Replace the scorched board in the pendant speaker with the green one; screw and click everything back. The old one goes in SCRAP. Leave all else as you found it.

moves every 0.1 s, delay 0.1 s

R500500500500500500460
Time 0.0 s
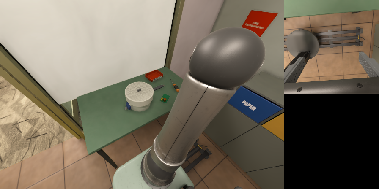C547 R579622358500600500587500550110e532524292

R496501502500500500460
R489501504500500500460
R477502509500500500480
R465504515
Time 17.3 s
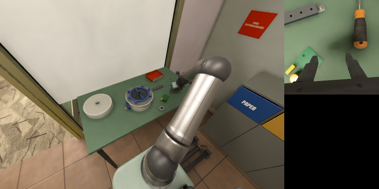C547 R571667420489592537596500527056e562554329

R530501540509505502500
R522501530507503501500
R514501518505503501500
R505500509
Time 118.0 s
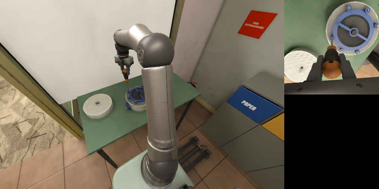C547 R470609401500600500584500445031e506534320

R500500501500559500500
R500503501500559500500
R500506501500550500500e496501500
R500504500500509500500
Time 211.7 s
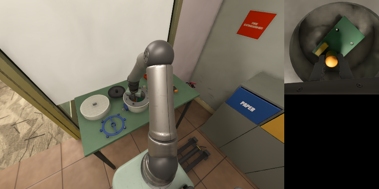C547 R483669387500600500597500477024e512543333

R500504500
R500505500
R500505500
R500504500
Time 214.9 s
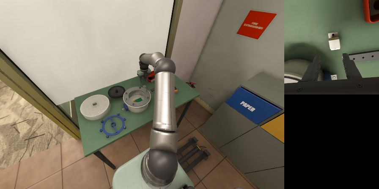C547 R503661438500600500589500545044e524569355

R501520505500497500500
R501509502
hold
hold
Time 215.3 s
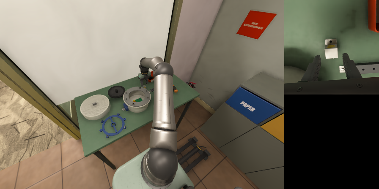C547 R504669441500600500587500550044e524577359

hold
R499505500
R499510500
R500515500e504508503
R500518500
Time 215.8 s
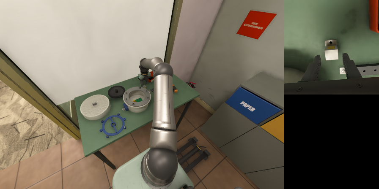C547 R504671441500600500587500549044e524578360

R500517501
R499512501
R500505500
hold
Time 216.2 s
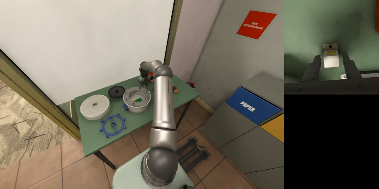C547 R504678441500600500587500549044e525582361

hold
R500500500501500500460
R500500500500500500460
R500500500500500500470
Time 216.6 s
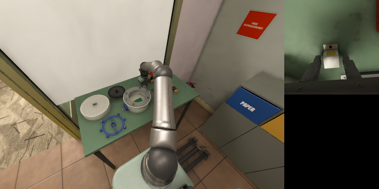C547 R504678441500600500587500549030e525582361

hold
hold
hold
R500493500
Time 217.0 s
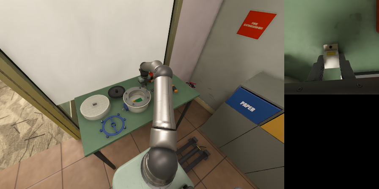C547 R504678441500600500587500549029e525582361

R500484499
R499469496
R498457492
R497451487
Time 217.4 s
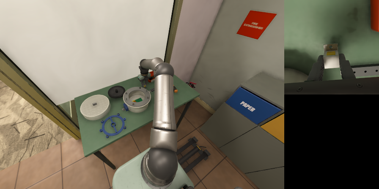C547 R503669440500600500587500549029e525577359

R496451481
R495453477
R494458472
R491472463e504465471
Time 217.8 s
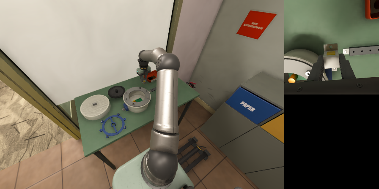C547 R501648431500600501587499549029e525561350

R489485455
R489494451
R488500450
R489509453
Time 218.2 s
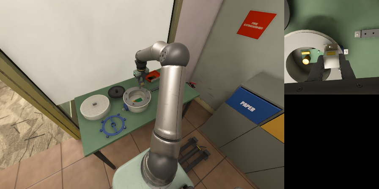C547 R497642411500600501587499550029e526546336

R490517459
R493529473
R496538486
R499542495
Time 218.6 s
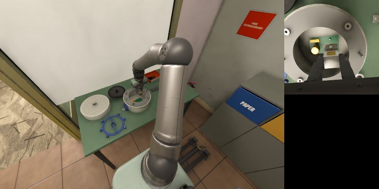C547 R493652396500600501587499549029e524539329

R500539499
R500530500e502515517
R500519500e502510511
R500509500
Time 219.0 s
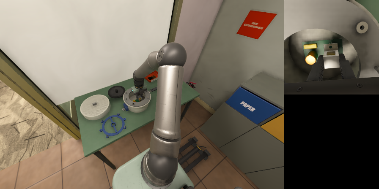C547 R493667395500600500587500549029e524546337

hold
hold
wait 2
R500501500
R500502500
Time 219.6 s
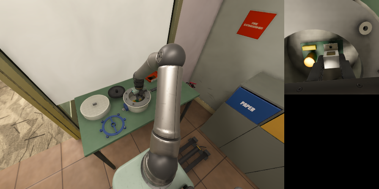C547 R493669395500600500587500549029e524547338

R500504500
R500504500
R500505500
R501505500
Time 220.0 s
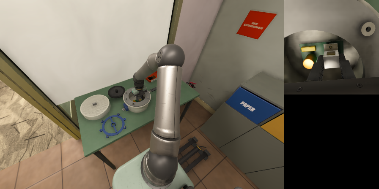C547 R493671395500600500587500550029e523548339

R501504500
R500503500
hold
hold
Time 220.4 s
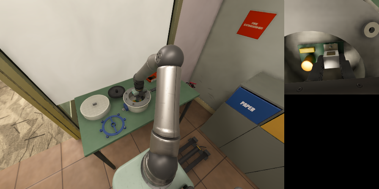C547 R493673395500600500587500549029e523549340

hold
R500500500500500500515
hold
hold
hold
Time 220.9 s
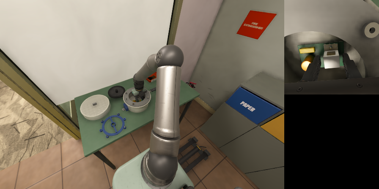C547 R493672395500600500587500549044e523549340

R500496500
R500490500
R500478500
R500464500
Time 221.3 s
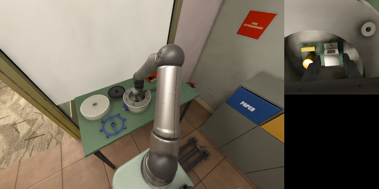C547 R493668395500600500587500549044e524546337

R498456500500500500496
R495454502
R484461507
R470474513
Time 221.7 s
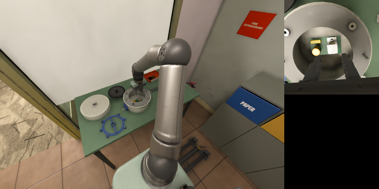C547 R491650396500600501587499549040e524540330

R458487517
R454496519e481517521
R452499520
R451500521
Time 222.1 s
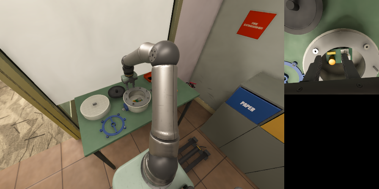C547 R470645405500600500587500549040e514546337

R451504520
R453510520
R458517518
R464525515
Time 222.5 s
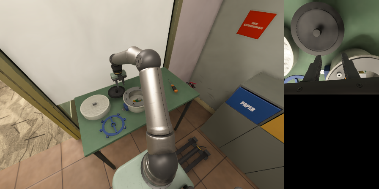C547 R450649414501600500587500549040e501558347

R472526512
R482519508
R491510504
R497504502
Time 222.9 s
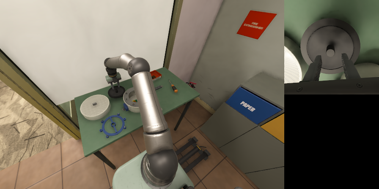C547 R441657417501600500587499549040e494566351

hold
hold
hold
R500505499
R500512498
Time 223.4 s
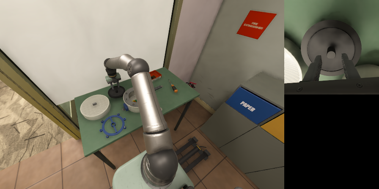C547 R441658418500600500587499549040e494567351

R500519499
R500521499
R500519500
R500514500500500501500
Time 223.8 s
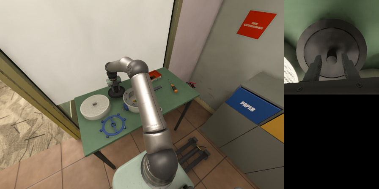C547 R441667417500600500587500549040e493571353

R500508500
R501503500500500500500
hold
R500500500500500500460
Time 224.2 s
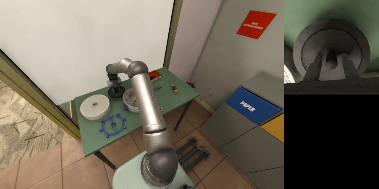C547 R441669417500600500587500549040e493572354

hold
hold
hold
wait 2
R500494500
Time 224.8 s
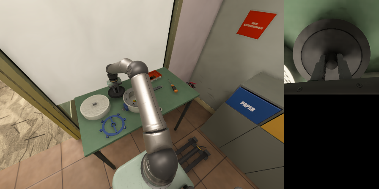C547 R441669417500600500587500549021e493572354

R500487500
R500474500e505490496
R500462500e506486494
R500452500
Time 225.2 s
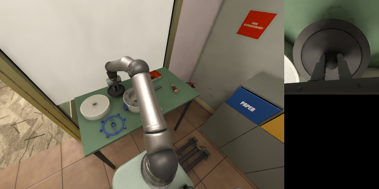C547 R441659417500600500587500549021e495567352

R501447500
R504449498
R511455494
R522466488
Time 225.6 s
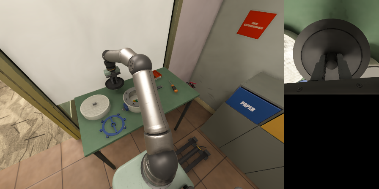C547 R442640416500600500587500549021e496561348

R533478483
R542490480
R546496477
R547498475e530475476
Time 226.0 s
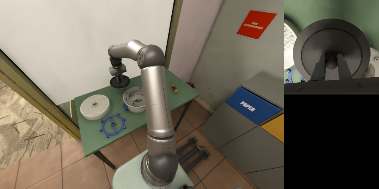C547 R460633407499600500587500549021e509545336

R547498475
R548500476
R545503476
R536510481
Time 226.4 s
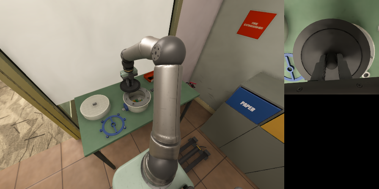C547 R478633398499600500587500549021e518538327

R526518487
R514527493
R505530497
R500524500
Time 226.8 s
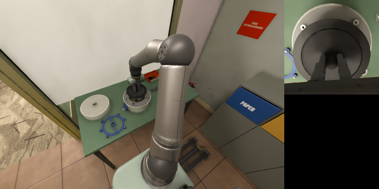C547 R488645392500600500587500549021e522536325

R500514500
R500505500
hold
hold
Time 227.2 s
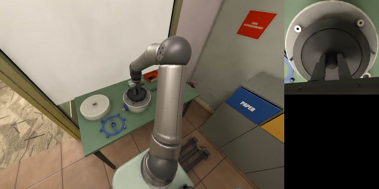C547 R488649393500600500587500549021e522538327

R500498499
hold
R500499500
R500500500
R500502500
R500503499
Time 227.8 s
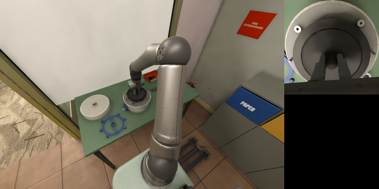C547 R488650393500600500587500549021e522538327

R501504500
R500504500
R500504500
R500503500
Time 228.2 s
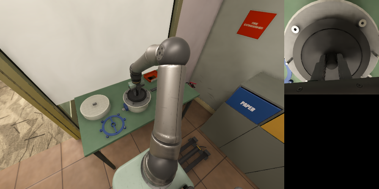C547 R488653393500600500587500549021e522539329

R500503500
R500503500
hold
R500499500
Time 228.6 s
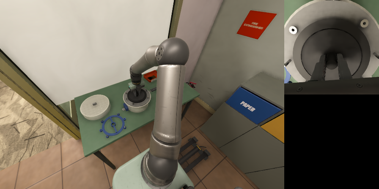C547 R488654393500600500587500549021e522540329

hold
hold
R500500500500500500519
hold
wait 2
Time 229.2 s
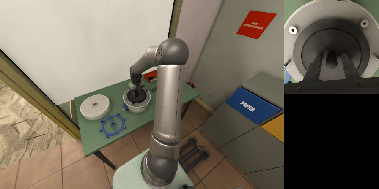C547 R488654393500600500587500549040e521540330

R500497499
R500491499
R499482499500500500514
R498472498e503490487
R492472490
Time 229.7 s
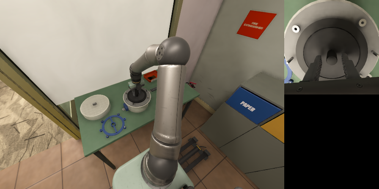C547 R488650392500600500587500549052e521538327

R483480479
R473490469
R469498464
R469503463
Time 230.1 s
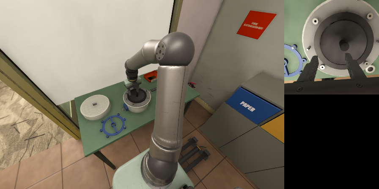C547 R481641384500600500587500549054e519533319

R468505463
R467507462
R468509462
R471516464
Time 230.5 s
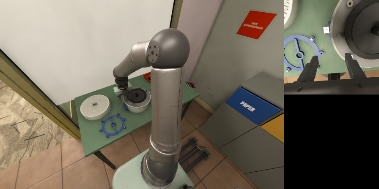C547 R465644366500600500587500549054e511529312

R474526469
R476534473e484510517
R477536474
R479535475
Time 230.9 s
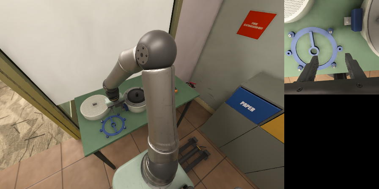C547 R454654354500600500587500549054e506531315

R480534477
R484528482
R490520488
R496511494
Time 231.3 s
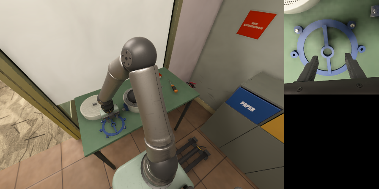C547 R446669344500600500587500549054e495537321

R499504498
hold
hold
R500504500
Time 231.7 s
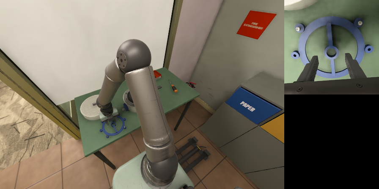C547 R445672342500600500587500549054e492538322

R500509500
R499515500
R499518500
R500516500
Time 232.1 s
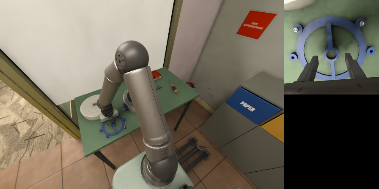C547 R445675342500600500587500549054e490540324

R500512500
R500506500
hold
hold
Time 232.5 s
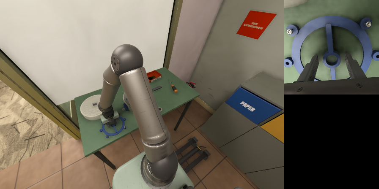C547 R445681342500600500587500549054e486543326

R500500500500500500460
R500500500500500500460
R500500500500500500465
hold
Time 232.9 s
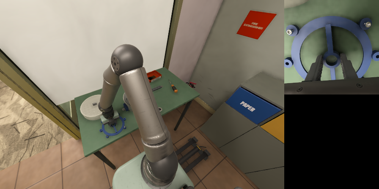C547 R445681342500600500587500549035e486543326

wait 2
R500493500
R500483500
R501468500
R501456500
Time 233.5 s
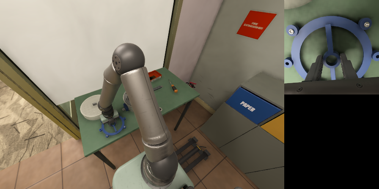C547 R445676342500600500587500549035e491539322

R504450504
R507449509e530480475
R512451514e528484476
R518455521
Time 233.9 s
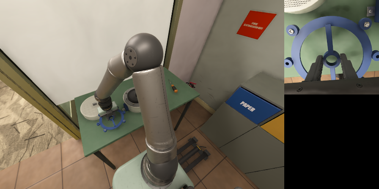C547 R446656344500600500587500549035e501531314

R524468529
R530482537
R534491541
R535496541
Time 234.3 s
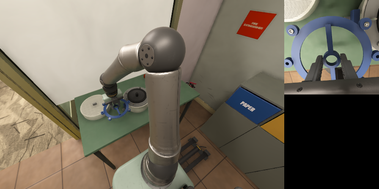C547 R459641359499600500587501549035e511528308

R535498541
R535498542
R535497542
R534499541e516510520
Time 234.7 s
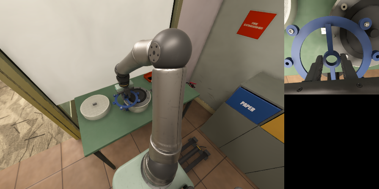C547 R472640374499600500587501549035e515530313

R531505537e516513522
R527512531
R517516519
R507516508
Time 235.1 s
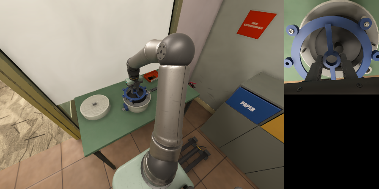C547 R487643392500600500587501549035e522536324

R501509502
hold
hold
R499500500
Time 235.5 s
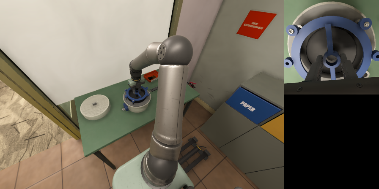C547 R488646393500600500587500549035e522537326

hold
R500500500
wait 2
R500501500
R500503500
R500505500
R500505500
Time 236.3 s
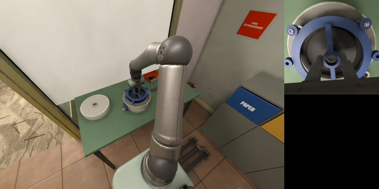C547 R488648393500600500587500549035e522537326

R500505500
R500505500
R500505500
R500505500
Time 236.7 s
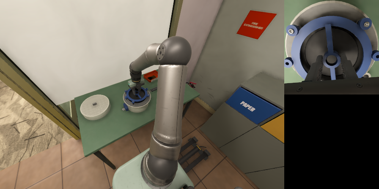C547 R488650393500600500587500549035e522538327

R500505500
R500505500
R500505500
R500503500
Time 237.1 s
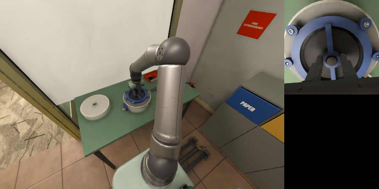C547 R488652393500600500587500549035e522539329

hold
hold
R500500500500500500519
hold
